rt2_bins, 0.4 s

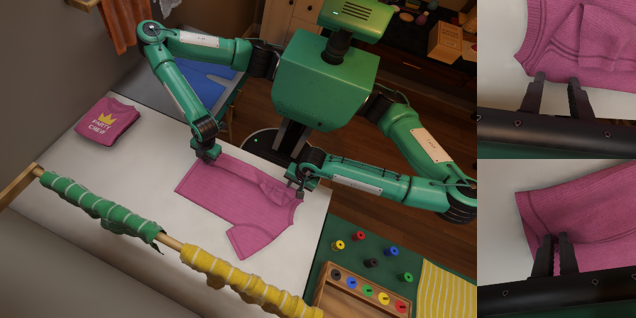R 458 -283 797, 1 1 -100, 9 100 1, 8. L 419 74 816, 0 0 -100, -10 -100 0, 30. Base. Camera 871 -35 1664, -48 -14 -87, -42 90 9

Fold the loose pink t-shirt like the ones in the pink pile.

0 128 128 128 128 128 128 234 121 100 130 128 135 121 185 128 128 128
